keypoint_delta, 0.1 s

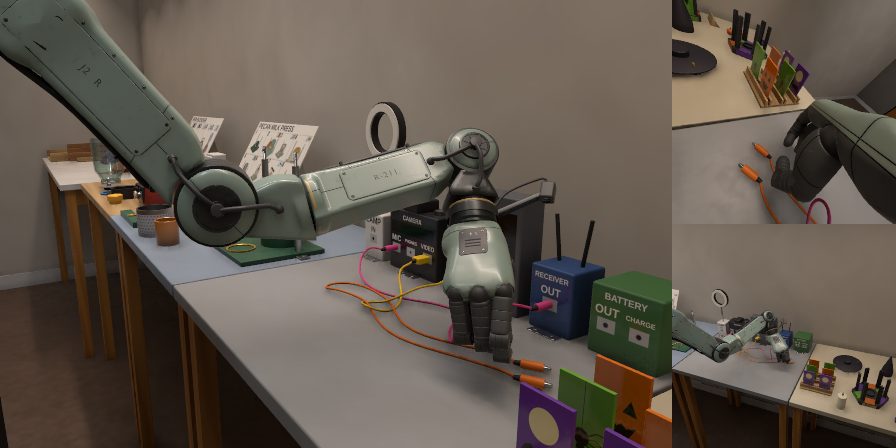R 200 311 639, 18 98 -6, -31 0 -95, 8, tips 22 37 128, 23 76 130, 8 52 90, -13 48 80. Base. Camera 346, 0 22 98, 100 2 0

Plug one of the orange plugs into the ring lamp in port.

R502503498504500502501501503t500500500i500500500m500501500r500500500 B500500500
